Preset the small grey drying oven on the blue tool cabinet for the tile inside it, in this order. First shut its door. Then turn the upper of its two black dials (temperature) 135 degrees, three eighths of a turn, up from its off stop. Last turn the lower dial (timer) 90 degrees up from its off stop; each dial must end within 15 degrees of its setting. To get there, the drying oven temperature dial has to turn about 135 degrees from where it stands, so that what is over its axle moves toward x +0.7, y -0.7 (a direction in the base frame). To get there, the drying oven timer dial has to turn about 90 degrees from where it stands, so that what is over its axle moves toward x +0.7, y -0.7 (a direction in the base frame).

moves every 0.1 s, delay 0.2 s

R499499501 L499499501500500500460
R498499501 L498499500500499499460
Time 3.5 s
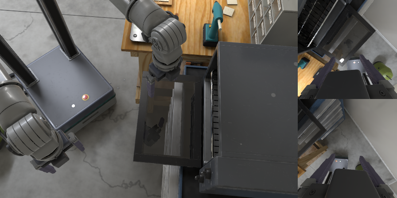C566 R448679285500600500424500435080e431616304 L513679340500600500424500435080e496616359

R495499500499501499500 L496498500501497497460
R490498499498501498500 L492498499501493494460
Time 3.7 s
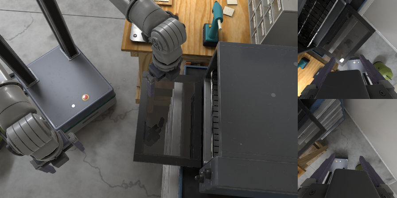C566 R447679285500600500424500435080e431616304 L512679340500600500424500435077e496616359

R484498498497502497500 L488497498502489490460
R478498498495503496500 L484496498502488488460
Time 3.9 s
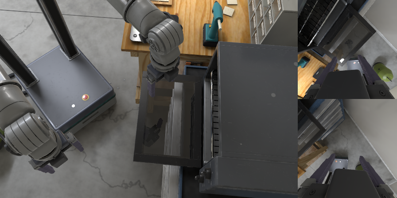C566 R446679285501600499423500436080e430616305 L512679340503600501426503433064e495616359

R473497497494504495500 L484495497501487487460
R470497497493504495500 L484493497499487487460
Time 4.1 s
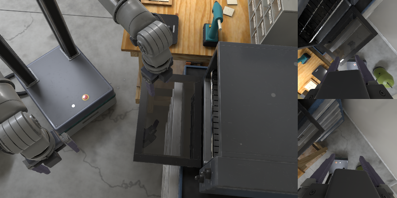C566 R442679284504600496422500438080e424616307 L508678339512599504434511426041e485616357

R469496497493504495500 L485492497498487487500
R469496498493504496500 L485491497497488486500
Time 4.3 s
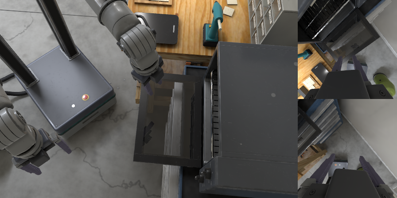C566 R436678283507599491420500440080e416616309 L505677338521598505442516420023e478616356

R470495499493504496500 L485490496496488486500
R469495499493504495500 L484489496495488486500
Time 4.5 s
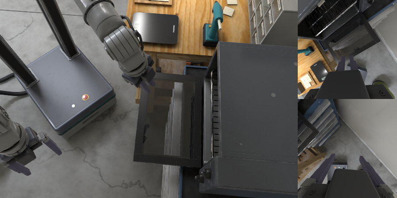C566 R429678283510598486418500442080e409616312 L502676337530595505452520415005e470616356

R470494500493504495500 L485488496494489487500
R472494501493504496500 L484486495493490487500
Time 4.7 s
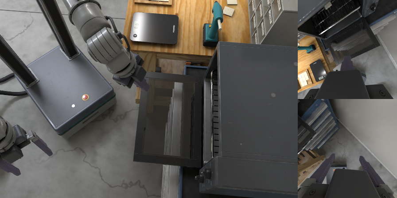C566 R423677282513597481417500445080e401616315 L499674336539592505461522410000e462616355

R477495502494504497500 L484485495492491486500
R482496501496503498500 L483484495491491486500
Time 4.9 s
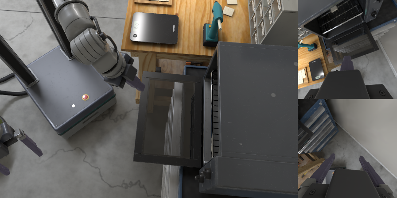C566 R418676282515596477416500446080e397616317 L497672335545589504468521408000e459616355

R489497501497502498500 L483483494489491487500
R495497501 L483483494488492488500
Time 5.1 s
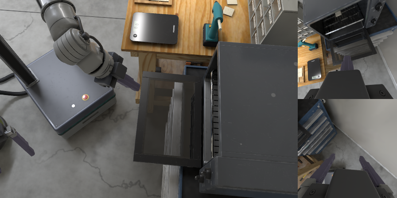C566 R414676282516595472414500449080e392616321 L493669334554584503476518405000e451616355

R498498501 L483482494488494489500
L485484496490495490500
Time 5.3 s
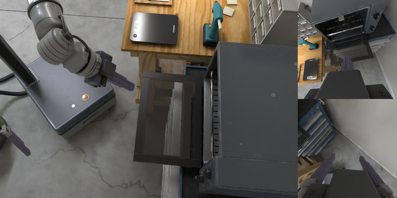C566 R412675282517594471414500450080e389616322 L489666333561579500484512402000e444616356

L489488497493496493500
L494493498495498496500
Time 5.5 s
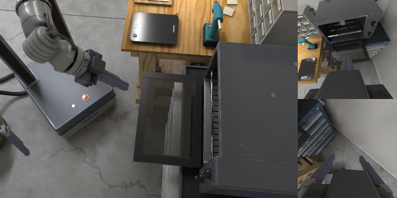C566 R412675282517594471414500450080e388616323 L486662331567574496489505401000e437616357

hold
hold
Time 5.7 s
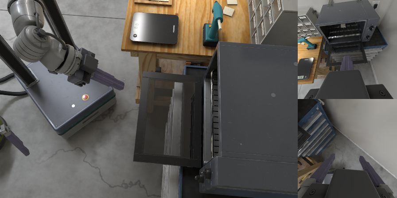C566 R412675282517594471413500450080e388616323 L484660331571570494491500400000e432616358

L500499501
hold
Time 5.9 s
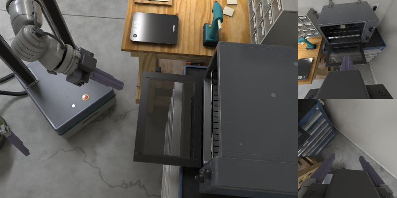C566 R412675282517594471414500450080e388616323 L484660331571570494491500400000e432616359

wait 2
R500499502 L500499502
hold
R500499501
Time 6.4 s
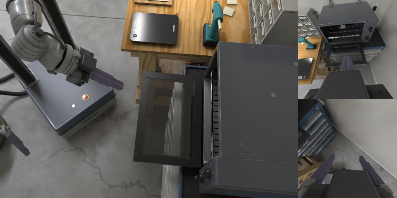C566 R412675282517594471414500450080e388616323 L484660331571570494491500400000e432616359

hold
hold
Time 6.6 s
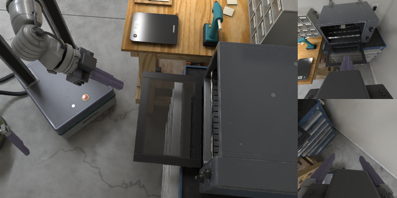C566 R412675282517594471414500450080e388616323 L484660331571570494491500400000e432616359

R500500501 L500500501
R500502501 L500502501
R500506501e500507501 L500506501e500507499
R500510501e500511500 L500510500e500511499
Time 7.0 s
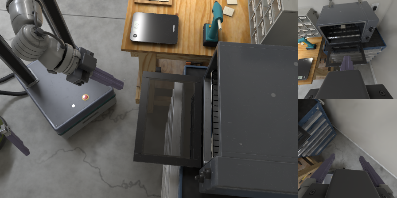C566 R412675283517594471414500450080e388617323 L484660331571570494491500400000e432617359

R500514501e500515500 L500514500e500515499
R500517500e500518500 L500517501e500518499
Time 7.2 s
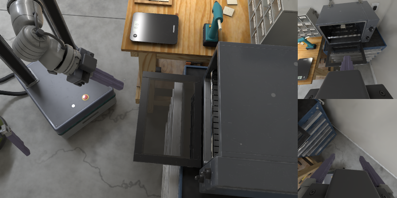C566 R412676283517594471414500450080e388617323 L484661331571570494491500400000e432617359

R500520500e500520500 L500520501e500520500
R500523501e501522499 L500523501e501522499
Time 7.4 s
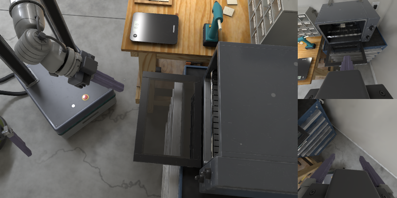C566 R412679283517594471414500450080e388620323 L484664331571570494491500400000e432620359

R500526501e501523499 L500526501e502523499
R500529501e502523497 L500529501e503523499
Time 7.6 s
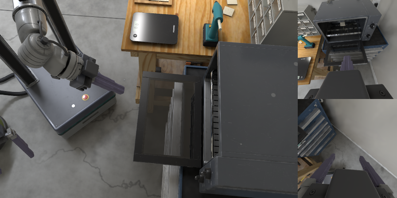C566 R412685282517594471414500450080e388627323 L484670331571570494491500400000e432627359

R500528501e502523498 L500528501e502523499
R500528501e501523499 L500526501e501523499
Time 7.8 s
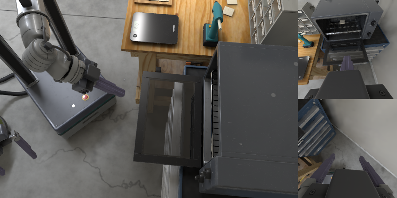C566 R412690283517594471414500450080e389632322 L484675331571571494491500400000e432632359

R500526501e500523500 L500524501e500523499
R500527501e501523499 L500525501e500523499
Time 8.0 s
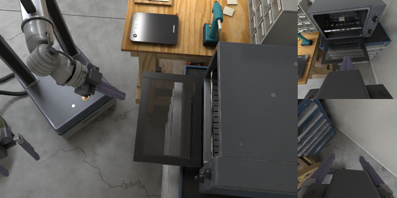C566 R412695283516595472413500450080e389637322 L484681331570571494491500400000e432637359

R500527500e501523499 L500525500500500498500e501523499
R500527500e501523499 L500525500e500523499
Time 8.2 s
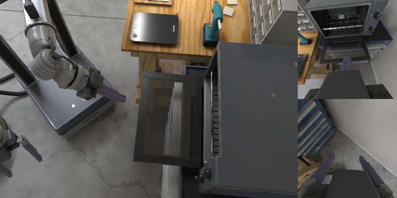C566 R412700283517594472414500450080e389642322 L484686331570571494491500400000e432642359

R500527501e500523500 L500525501e500523499
R500527501e500523500 L500525501e500523500
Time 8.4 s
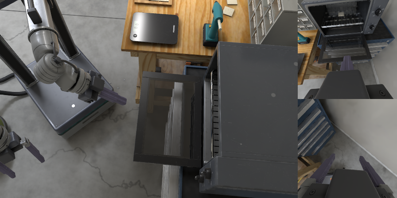C566 R412704283517595472414500450080e389645322 L484689331570571494491500400000e432645359

R500527501e500523500 L500525501e501523500
R500527501e501523499 L500525501e501523499
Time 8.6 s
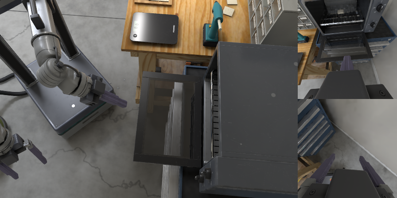C566 R412709282516595472414500450080e389650322 L484694331570571494491500400000e432650359

R500527501e501523499 L500526501e501523500
R500528500e501523499 L500526501e501523499
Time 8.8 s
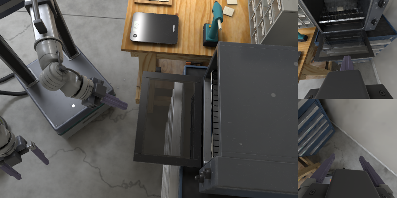C566 R412715283517595472414500450080e389657322 L484701331570571494491500400000e432657359

R500526500e500523500 L500524500e500523499
R500527501e500523500 L500525500e500523499
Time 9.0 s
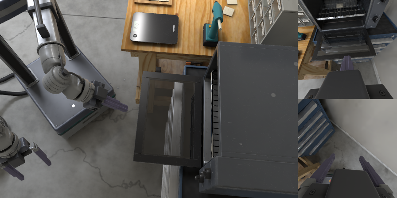C566 R412719283517595472414500450080e389660322 L484704331570571494491500400000e432660359

R500527501e500523500 L500525501e500523500
R500527501e501523500 L500526501e501523500
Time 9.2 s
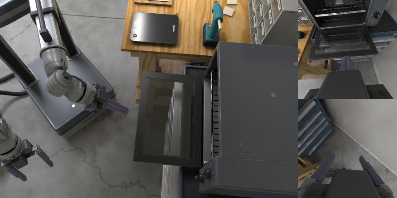C566 R412724282516595472414500450080e389665322 L484709331570571494491500400000e432665359

R500527501e500523500 L500525501e500523500
R500527501e500523500 L500525501e500523499
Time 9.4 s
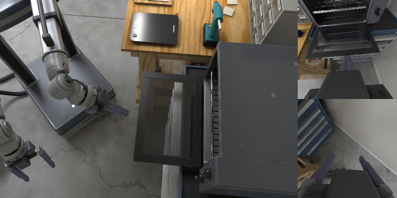C566 R412730283517595472414500450080e389672322 L484716331570571494491500400000e432672359

R500526500e500523500 L500524501e500523500
R500527500e501523499 L500525500e501523499
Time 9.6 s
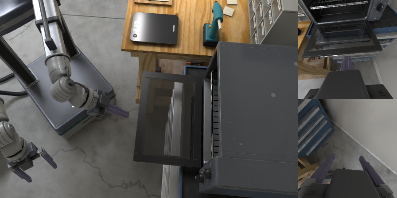C566 R412734283517595472413500450080e389675322 L484719331570571494491500400000e432675359

R500526501e500523500 L500525500e500523499
R500527501e500523500 L500525501e500523500
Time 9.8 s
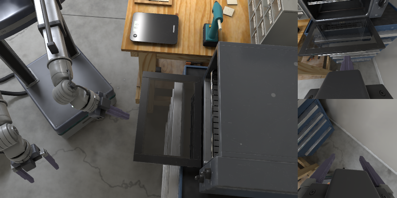C566 R412739283517594472414500450080e389680322 L484724331570571494491500400000e432680359

R500527501e500523500 L500525501e500523500
R500527500e501523499 L500526501e501523500
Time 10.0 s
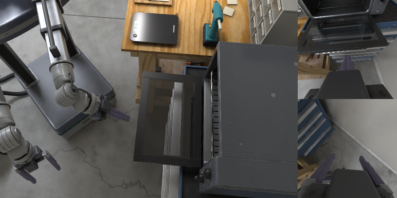C566 R412745283517594472414500450080e389687322 L484731331570571494491500400000e432687359

R500528500e500523499 L500526500e501523499
R500526501e500523500 L500525501e500523500
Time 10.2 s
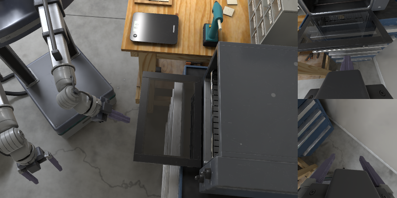C566 R412749283517595472414500450080e389690322 L484734331570571494491500400000e432690359

R500527501e500523500 L500525501e500523500
R500526501e500523500 L500524501e500523500
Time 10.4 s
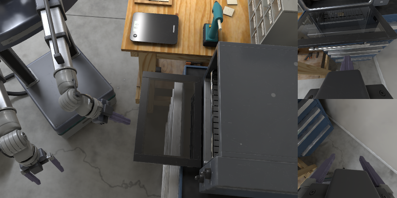C566 R412755282516595472414500450080e389697322 L484741331570571494491500400000e432697359

R500525500e500523501 L500523500e499523499
R500521500e498523503 L500520500e497523500
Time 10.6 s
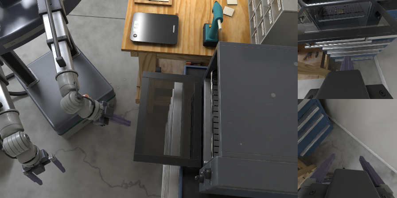C566 R412759283517595472414500450080e389700322 L484744331570571494491500400000e432700359

R500516501e499518503 L500515500e498518500
R500511501e499512502 L499510501e499512500
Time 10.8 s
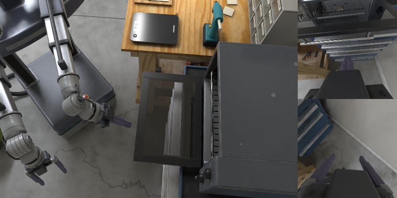C566 R412764283517594472414500450080e389705322 L484749331570571494491500400000e432705359

R500506501e500507500 L499506501e499507500
hold
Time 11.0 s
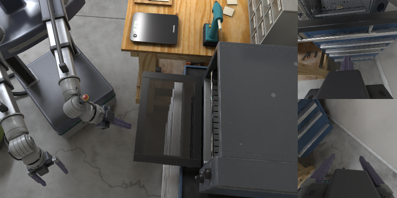C566 R412769283517594471414500450080e388710323 L484753331571570494491500400000e432710359

hold
hold
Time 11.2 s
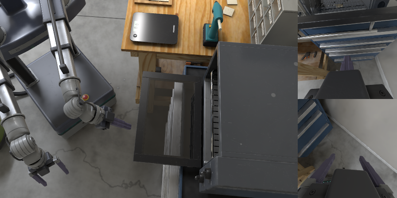C566 R412770283517594471414500450080e388711323 L484755331571570494491500400000e432711359

L509499499
L520499498
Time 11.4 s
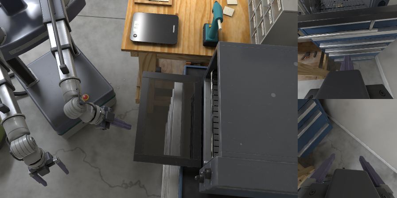C566 R412770283517594471414500450080e388711323 L484755331571570494491500400000e432711359

R500499500 L533499497
L540497498500500499500
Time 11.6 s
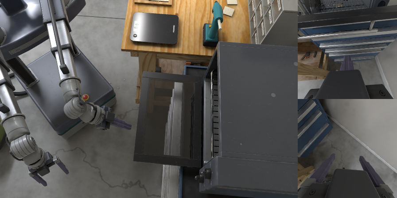C566 R412770283517594471414500450080e388711323 L486755331571570494491500400000e435711358

L538491499500500495500
L528484499499500491500
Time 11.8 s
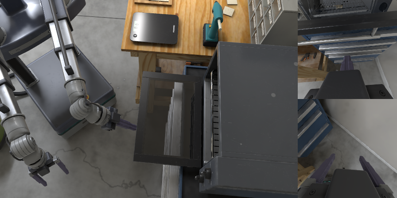C566 R412770283517594471414500450080e388711323 L493755330571570494491500400000e442711357

L515475500498500486500
L507467500498500482500
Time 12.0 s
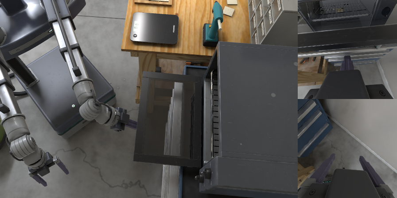C566 R412770283517594471414500450080e388711323 L501753330574567494491500400000e445711357

L504462500498500480500
L506461500498500480500
